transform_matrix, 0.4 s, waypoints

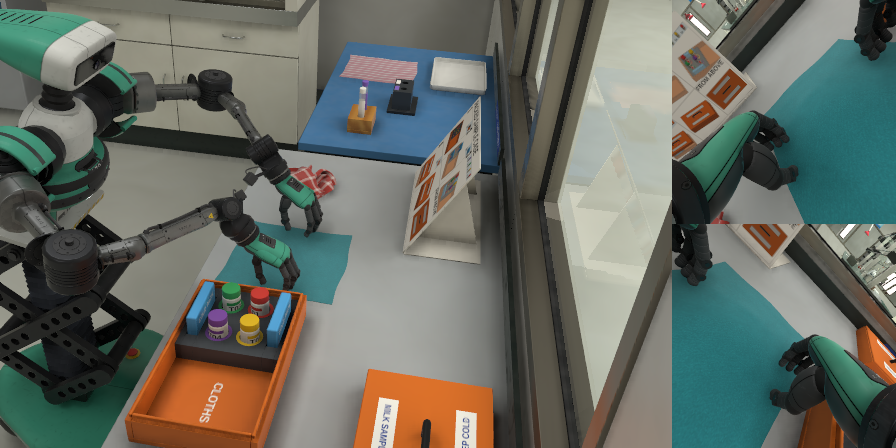R 610 -104 22, 1 0 -100, 99 17 1, 38, tips 15 20 124, 21 73 125, 4 73 125, -12 74 122, -27 76 109. L 611 114 21, 1 0 -100, -98 18 0, 38, tips 15 -20 124, 21 -73 126, 4 -73 125, -13 -74 122, -28 -76 109. Base. Camera 948 -1320 1014, -14 82 -55, 98 19 4
right matrix: -0.165 0.986 0.006 0.610 0.986 0.165 0.001 -0.104 0.000 0.006 -1.000 0.022; gripper: 0.038; thumb: 0.015 0.020 0.124; index: 0.021 0.073 0.125; middle: 0.004 0.073 0.125; ring: -0.012 0.074 0.122; little: -0.027 0.076 0.109
left matrix: -0.181 -0.984 0.005 0.611 -0.984 0.181 0.003 0.114 -0.003 -0.005 -1.000 0.021; gripper: 0.038; thumb: 0.015 -0.020 0.124; index: 0.021 -0.073 0.126; middle: 0.004 -0.073 0.125; ring: -0.013 -0.074 0.122; little: -0.028 -0.076 0.109
base: 0.000 0.000 0.000

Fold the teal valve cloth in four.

right matrix: -0.165 0.986 0.006 0.610 0.986 0.165 0.002 -0.105 0.000 0.006 -1.000 0.018; gripper: 0.037; thumb: 0.015 0.021 0.124; index: 0.021 0.074 0.125
left matrix: -0.172 -0.985 0.006 0.611 -0.985 0.172 0.003 0.114 -0.004 -0.005 -1.000 0.017; thumb: 0.015 -0.020 0.125; middle: 0.004 -0.074 0.125; little: -0.028 -0.077 0.109
base: 0.000 0.000 -0.001
